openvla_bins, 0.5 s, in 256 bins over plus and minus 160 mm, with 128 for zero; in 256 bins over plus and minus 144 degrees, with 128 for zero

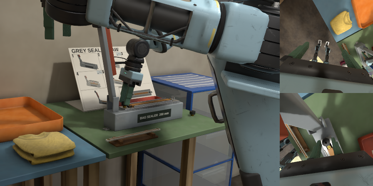R -59 30 1338, -24 96 12, -43 -22 88, 33. L -204 -151 872, -4 97 23, 13 -22 97, 110. Base. Camera 441, 4 -97 -23

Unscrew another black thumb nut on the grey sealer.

128 129 127 126 167 136 43 128 128 128 128 128 128 255 128 128 128
